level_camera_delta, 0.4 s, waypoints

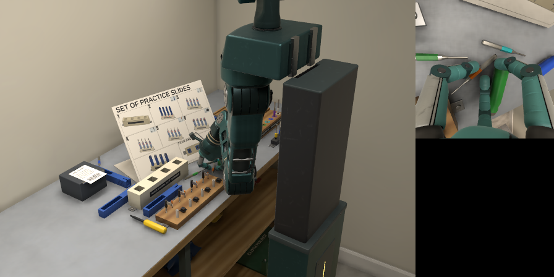R 9 902 1513, 7 90 43, 93 -22 31, 25, tips 0 -19 151, 23 13 153, -14 8 151. Base. Camera 922, -1 46 89, 100 2 0

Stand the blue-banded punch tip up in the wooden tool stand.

R500498500500500500512t500489498i505503496m488507498 B500500500
